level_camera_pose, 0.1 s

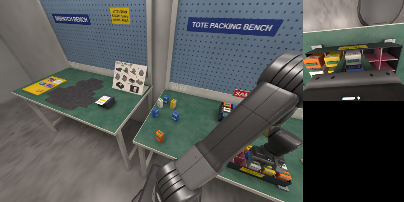R 545 647 260, 0 100 0, -92 0 39, 45. Base. Camera 727, 0 63 77, 100 0 0
R636662315500600500408500539045 B500500500

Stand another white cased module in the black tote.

R636662315500600500408500539060
